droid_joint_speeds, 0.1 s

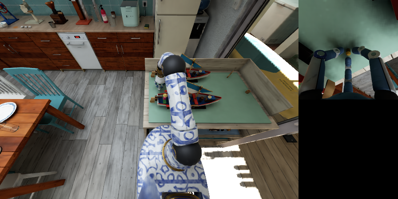R joints -12 51 -9 81 9 48 -110, 605 55 885, 0 0 -100, -33 94 0, 25, tips 0 -21 146, 17 10 146, -18 10 146. Torso joints 583. Base. Head 0 57. Camera 11 151 1594, 55 0 -84, 0 -100 0

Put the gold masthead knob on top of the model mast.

[0.02, 0.07, 0.01, -0.12, -0.01, 0.09, -0.02, 0.84, 0.000, -0.044, 0.012, 0.051, 0.021, 0.015, -0.044, 0.031, 0.015, 0.000, 0.000, 0.000, 0.00, 0.00, 0.00]
